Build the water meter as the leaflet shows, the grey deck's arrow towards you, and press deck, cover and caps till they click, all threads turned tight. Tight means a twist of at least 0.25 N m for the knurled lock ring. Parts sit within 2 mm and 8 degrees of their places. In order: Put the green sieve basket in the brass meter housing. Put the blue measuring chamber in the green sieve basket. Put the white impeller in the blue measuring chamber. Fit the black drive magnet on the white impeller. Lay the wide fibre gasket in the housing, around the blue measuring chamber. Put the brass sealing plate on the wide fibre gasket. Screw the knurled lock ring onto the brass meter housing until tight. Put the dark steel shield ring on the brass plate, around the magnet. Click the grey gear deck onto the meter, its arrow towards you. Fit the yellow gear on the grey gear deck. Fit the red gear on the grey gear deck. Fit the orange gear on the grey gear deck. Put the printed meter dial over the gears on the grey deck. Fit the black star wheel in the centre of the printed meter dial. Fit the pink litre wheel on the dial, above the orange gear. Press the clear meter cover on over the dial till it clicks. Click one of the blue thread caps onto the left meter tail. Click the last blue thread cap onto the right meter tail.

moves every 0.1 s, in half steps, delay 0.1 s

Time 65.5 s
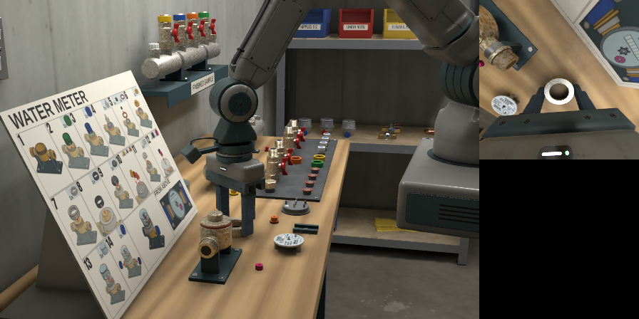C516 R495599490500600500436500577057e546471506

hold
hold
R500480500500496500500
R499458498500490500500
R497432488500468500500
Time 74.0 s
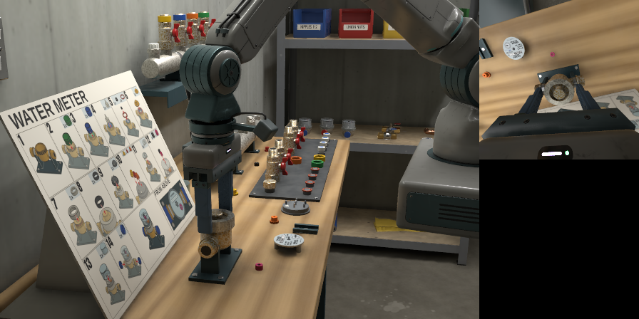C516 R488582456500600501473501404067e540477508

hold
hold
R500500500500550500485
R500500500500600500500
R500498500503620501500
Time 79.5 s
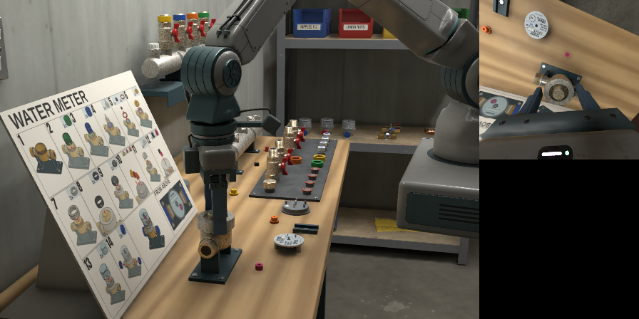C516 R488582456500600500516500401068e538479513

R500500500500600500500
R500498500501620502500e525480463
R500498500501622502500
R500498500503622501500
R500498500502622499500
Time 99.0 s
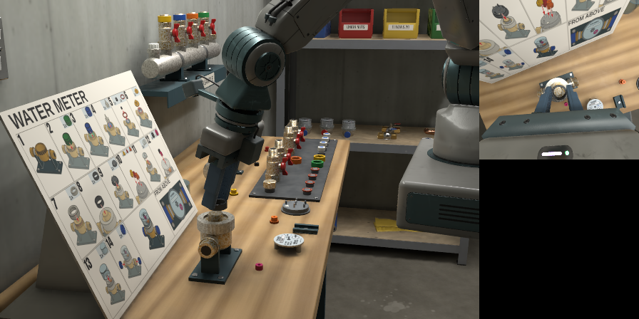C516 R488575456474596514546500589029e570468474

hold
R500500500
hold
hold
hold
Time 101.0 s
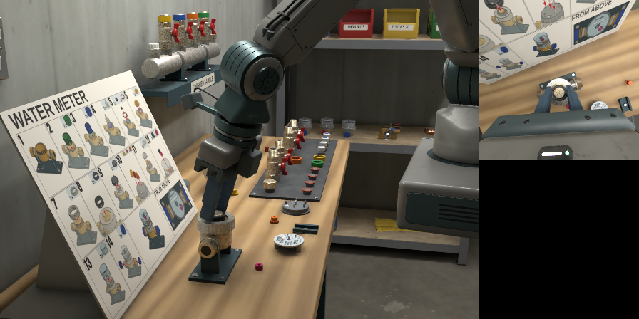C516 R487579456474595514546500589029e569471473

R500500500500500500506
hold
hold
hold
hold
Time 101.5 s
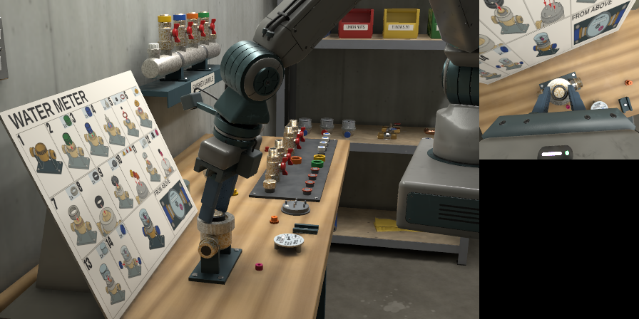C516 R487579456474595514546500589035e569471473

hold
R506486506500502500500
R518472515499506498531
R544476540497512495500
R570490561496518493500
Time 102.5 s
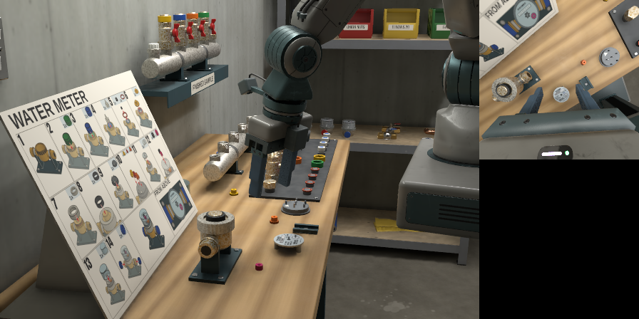C516 R514577482489599512572500569066e579455489

R551512609487534489500
R538514614488532491500
R528520613491530492500
R522534594492526493500
R514544568493520495500
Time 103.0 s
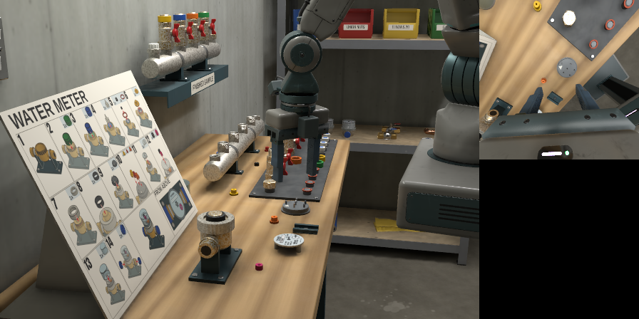C516 R524583511499600502589500546066e574451505

R506540538496512498500
R504528514
R501516502
R500508500500500500500
hold
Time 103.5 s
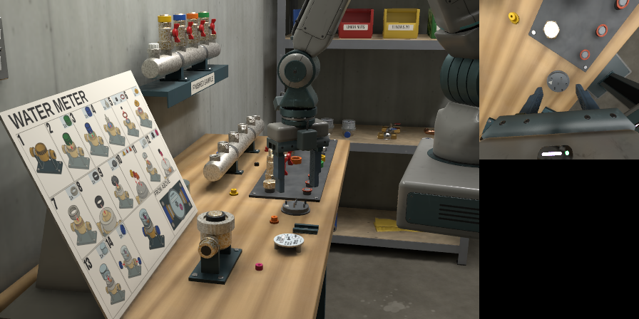C516 R525589516500600501591500541066e568454507

hold
R500500500
hold
hold
R500512500
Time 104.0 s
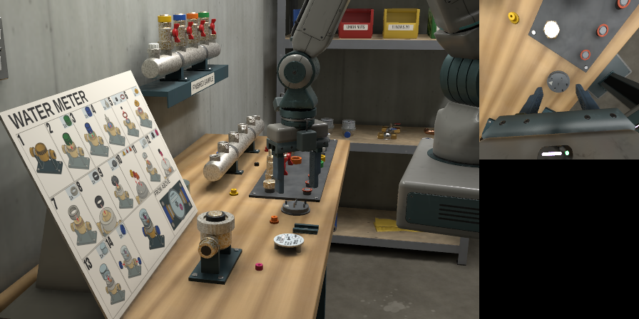C516 R525590516500600501591500541066e567454507

R497526499e475516493
R497538499e465522495
R497540499e463524500
R500532500e471520505
R501522502e481512504
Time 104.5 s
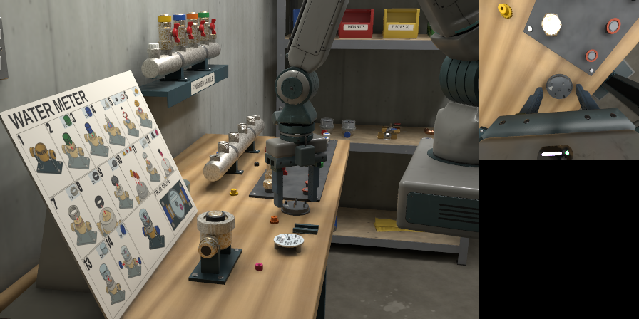C516 R524598516500600501591500541066e559459507

Re490506503
hold
R500500500
R500500500498500501468
hold
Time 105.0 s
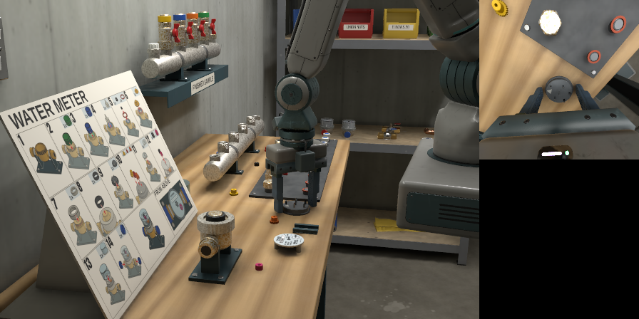C516 R524600516500600500591500541051e558460508

hold
hold
hold
hold
R500480500500494500500
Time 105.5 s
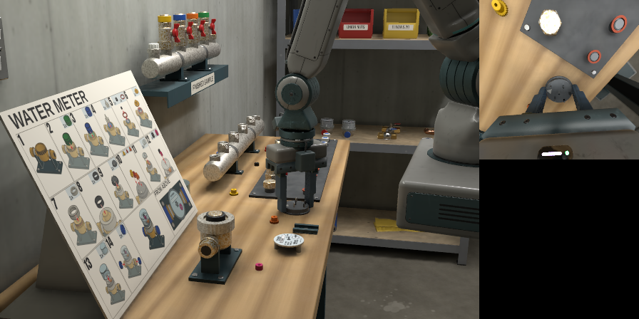C516 R524599516500600500591500542050e558460508

R498456497500484500500
R490436483500462500500
R482430469499440498500
R474442455501428497500
R467458447500426500500
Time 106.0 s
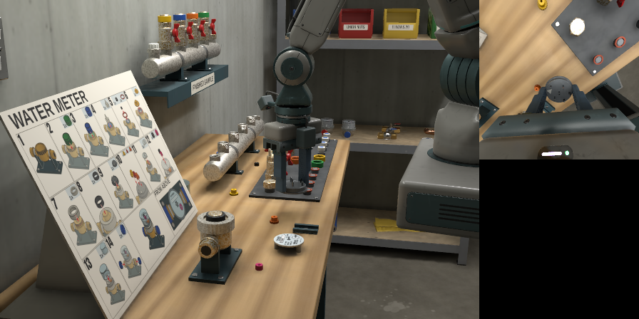C516 R520584509500600500562500579050e570453508

R465474444500426500500
R465482444500426500500
R466488446500424500500e489510488
R466490446498426501500
R467490447497426499500
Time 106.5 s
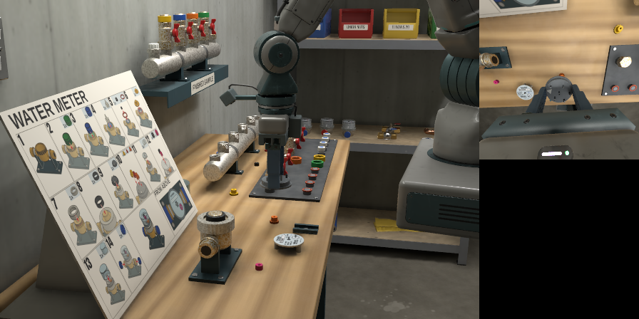C516 R511579494500600500497500600050e568454506

R468490449500426500500
R469490446500426500500
R469490446500426500500
R467490447498426501500
R467490447497424499500
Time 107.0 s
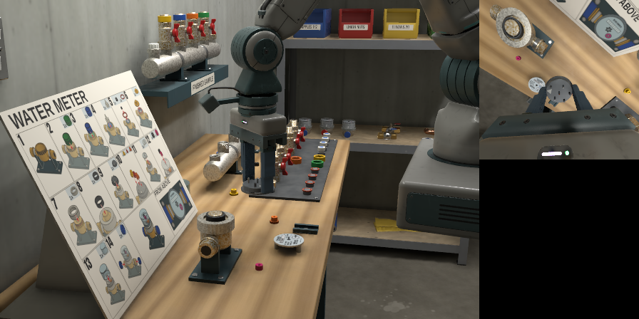C516 R503577481500600500439500579050e562458505

R465488444500424500500
R464488442500426500500
R464490438498426501500
R461490437498426501500
R461494437500434500500
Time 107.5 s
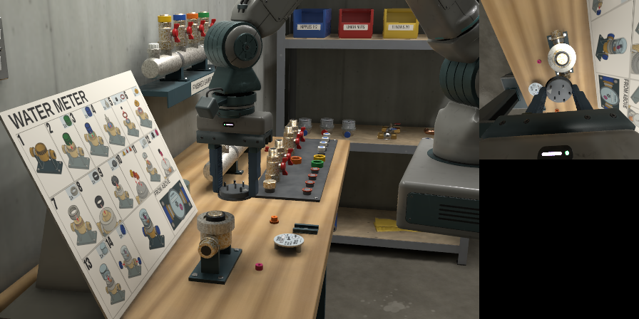C516 R493574465500600500402500521050e554464504

R464498442500444500500e468536477
R476506458500462500500
R490512478498480501500
R495512491498492501500
R498506497500496500500
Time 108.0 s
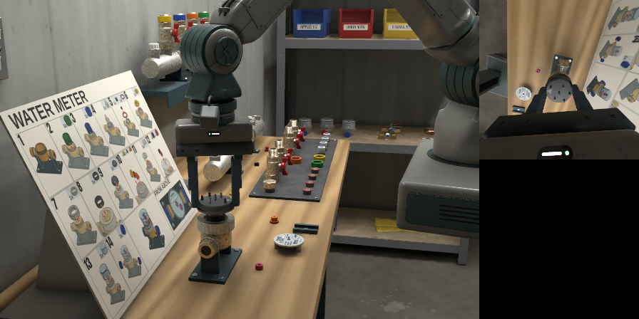C516 R488576455500600500401500490050e548471500

R499502498
hold
hold
hold
hold
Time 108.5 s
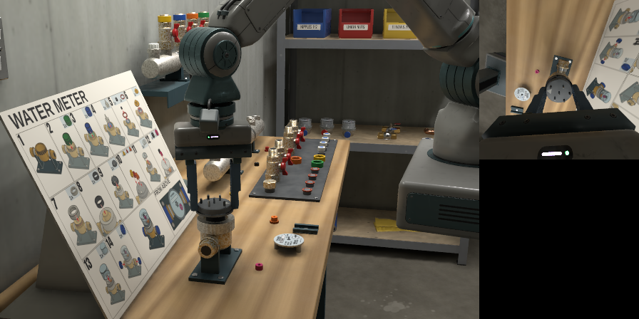C516 R488576455500600500401500489050e548471500

hold
hold
R501500502
R501504502
R501506502
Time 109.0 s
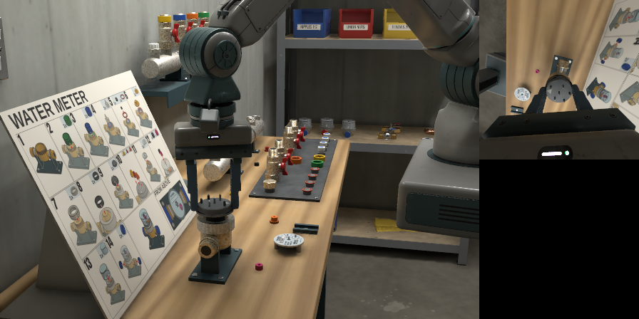C516 R488576455500600500401500490050e548471500

R501508502
R501508502
R500510500
R502508499
hold
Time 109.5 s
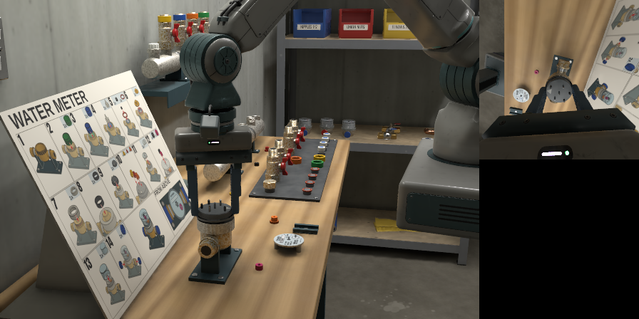C516 R488578455500600500401500490050e547472499

hold
hold
R500504500
R500510500
R500514500
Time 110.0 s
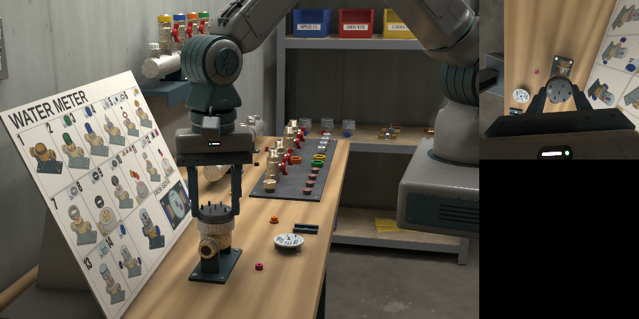C516 R488578455499600500401499490050e547472499

R500518500
R501522502
R501524502
R500524500
hold
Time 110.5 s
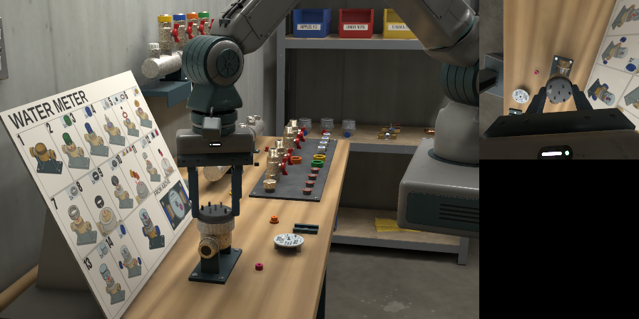C516 R488579456499600500401499490050e547472499

hold
R500516500
R500510500
R500506500
R500502500
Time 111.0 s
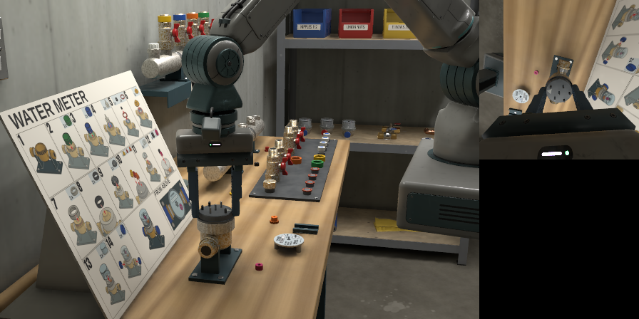C516 R488579456499600500401499490050e548472499

R500500500
R500498500
R500496500
hold
hold
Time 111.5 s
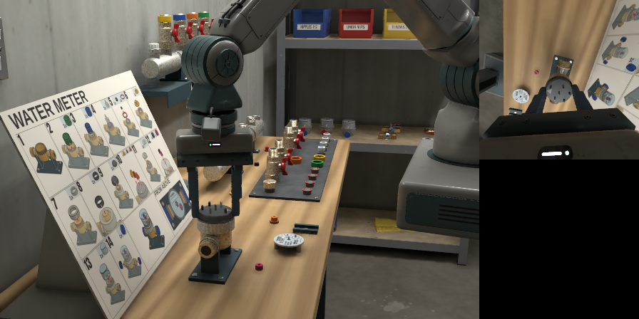C516 R488579456499600500401499490050e548472499

R500500500500500500500
hold
hold
hold
R500500500500500500510
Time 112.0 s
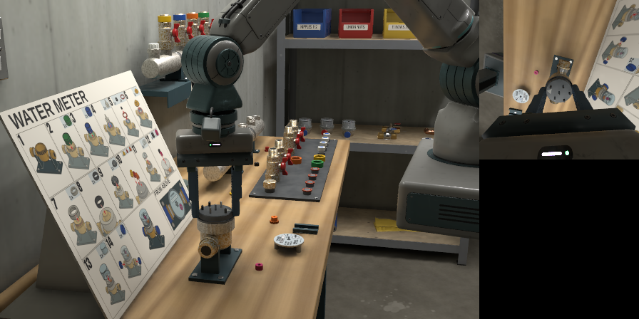C516 R488579456499600500401499490050e548472499

R500500500500500500506
hold
hold
hold
hold
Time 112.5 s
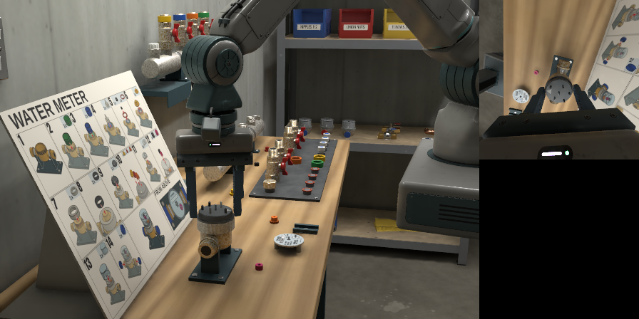C516 R488579455499600500401499490056e548472499

R500480500
R501464506499502498500
R502462531499514498500
R505474564500528500466
R507492595500546500500
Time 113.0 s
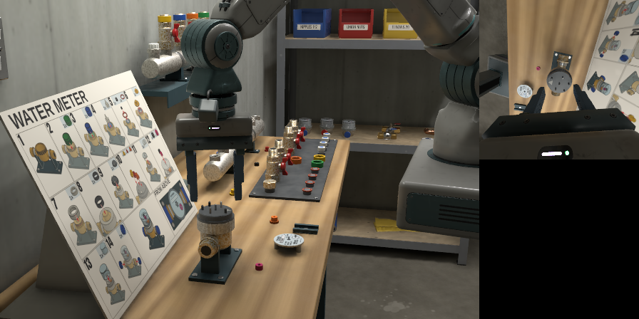C516 R489572465500600500400500504030e551467504

R510504614500562500500
R510510617500570500500
R509512612500572500500
R509512608502572499500
R510512605502572499500
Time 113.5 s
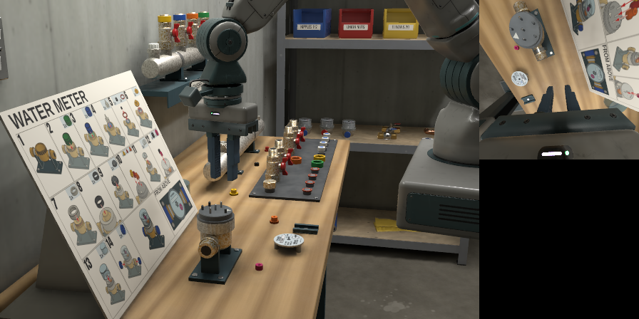C516 R491575495500600500423500564022e556461513

R508510602500572500500
R508512602500572500500
R509512603502572499500
R508514606502570499500
R508520611500570500500
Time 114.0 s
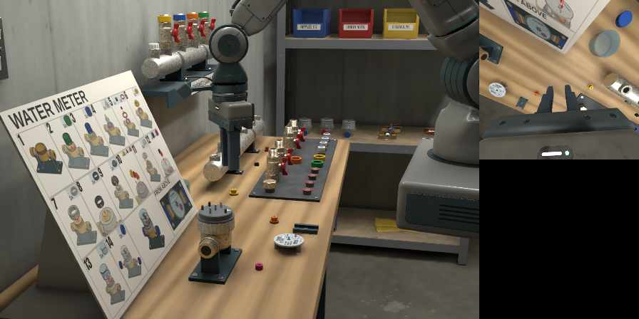C516 R493578520500600500473500596022e557459520

R508530611500568500500
R508548590500558500500
R507560561502544499500e464530509
R502550531503528501500e469526499
R501532509501512502500e480516498
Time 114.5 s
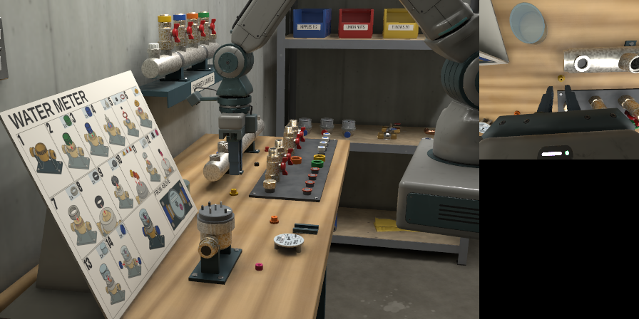C516 R495591540500600500521500598022e550464525

R501516502500504500500
R500508500500502500500
hold
hold
hold
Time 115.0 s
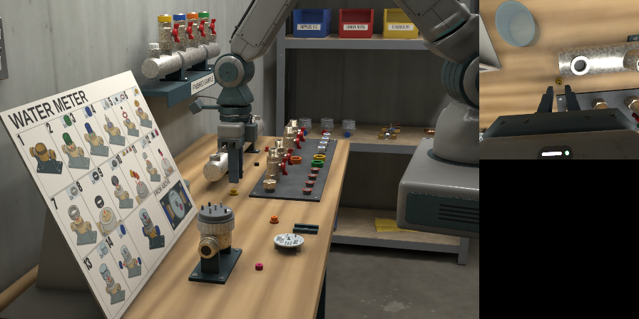C516 R495592540500600500523500597022e549466525

hold
hold
R501508502
R501516502
R501524502
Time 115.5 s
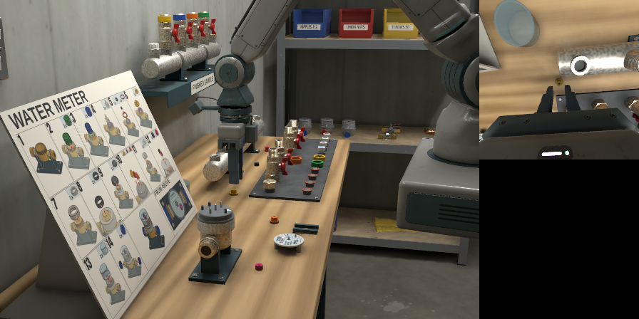C516 R495594541500600500523500597022e548467525

R500524500
R500520500
R498514501
hold
hold
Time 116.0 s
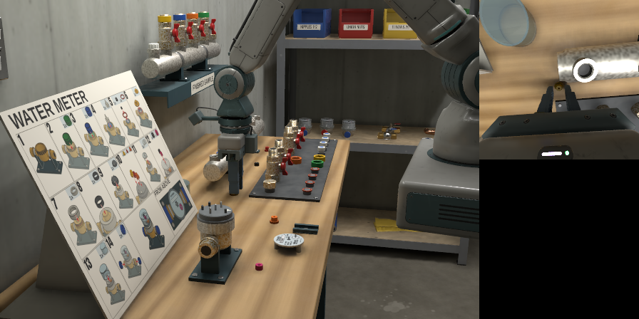C516 R495599541500600500522500597022e545469526

R500500500500500500487
hold
hold
hold
hold
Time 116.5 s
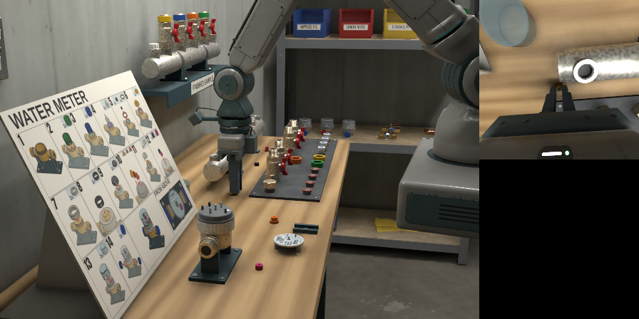C516 R494599541500600500522500597011e545469526

hold
R502476499500502500500
R500448493500508500500
R496422470500518500500
R493412439500530500500
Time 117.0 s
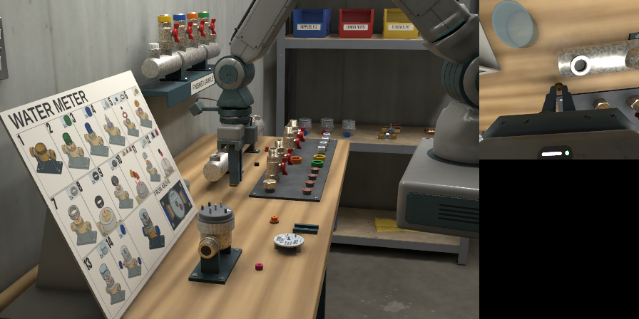C516 R494586536500600500532500595011e550464523

R490426407500540500500
R490452383500546500500
R487472374502550499500
R488478371502552499500
R488480371500554500500
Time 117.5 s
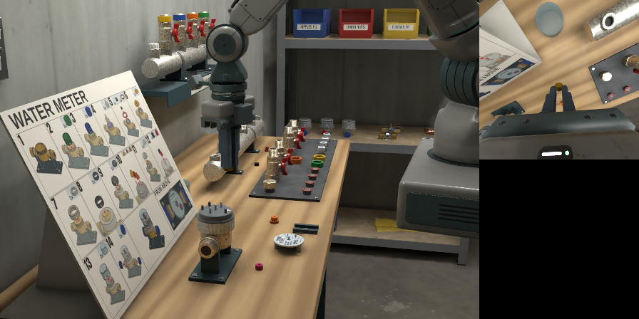C516 R492576508500600501566499575011e559460505

R488480371498554501500
R486480372500554500500
R488482371500552500500
R488482371500550500500
R487482374500546500500
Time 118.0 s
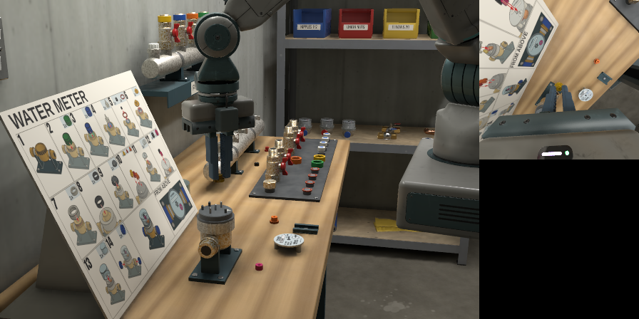C516 R488570470500600501595499532011e562466486

R489486384498538501500e508536438
R491494401498530501500
R495504436500518500500
R496512470500508500500
R498512489
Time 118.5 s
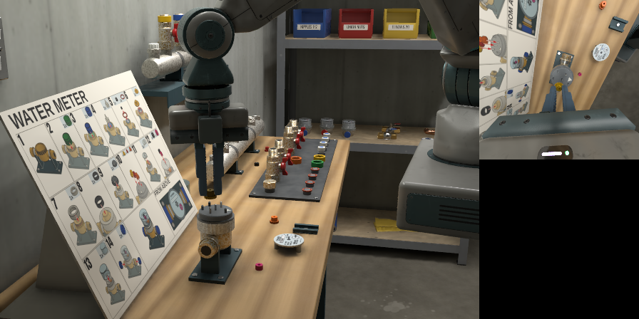C516 R486570451501600501599499513011e562474474

R500508496498502501500
hold
hold
hold
hold
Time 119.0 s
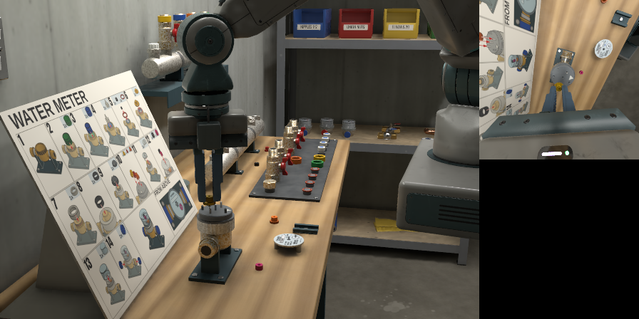C516 R486571451500600500599500512011e562474474

hold
hold
hold
R501502502
R501504502
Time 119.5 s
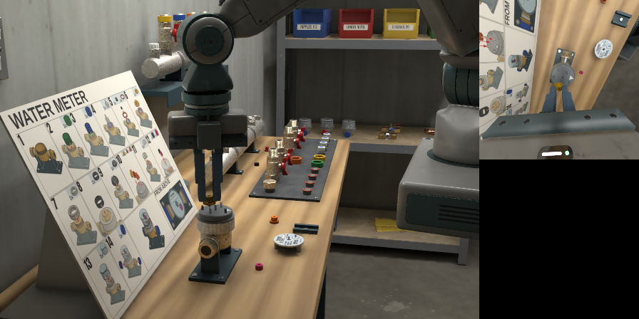C516 R486571451500600500599500512011e562474474

R501506502
R501508502
R500510500
R500510500
R500510500
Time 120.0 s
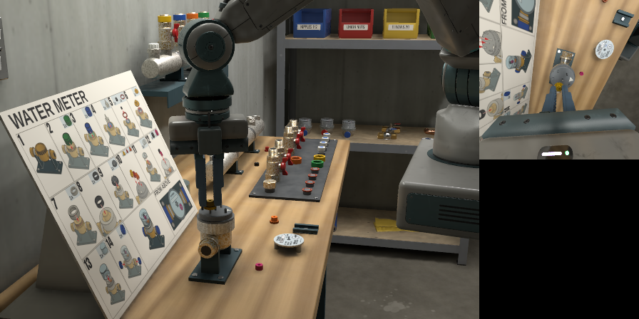C516 R486574451500600500599500512011e562475474

R501510502
R500508500
R500504500
hold
hold
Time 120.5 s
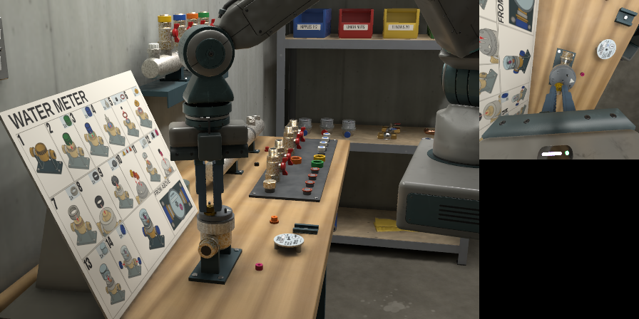C516 R487575451500600500599500512011e561476474

R500500500501500502506
hold
hold
hold
hold
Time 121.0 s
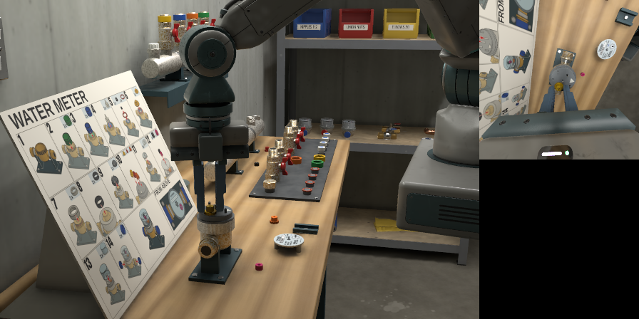C516 R486575451499600500599501512017e562476473

hold
R502486511500498500500
R506474527502496499503
R513476562502492499500
R517488594502488499500
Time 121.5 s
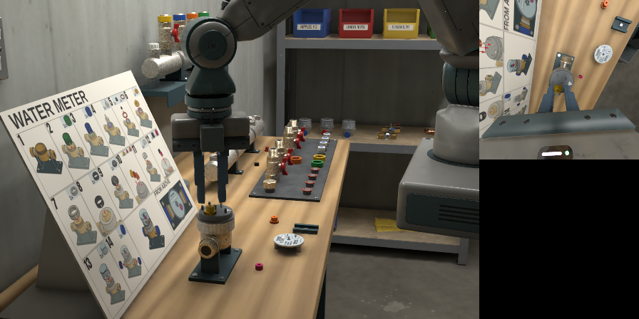C516 R488571460500600501599500517020e563472477

R519498616503484501500
R521504624505480501500
R521506624505480501500
R521506624505478501500
R522506626505476501500
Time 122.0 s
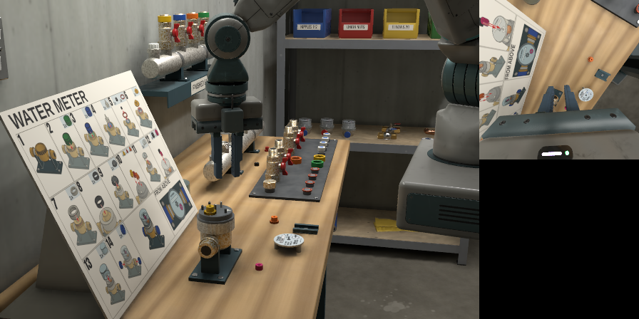C516 R493573493497600505594501535020e565462491

R522504626507476500500
R522504626507476500500
R521506624506474503500
R521506624506474503500
R521506624506474503500
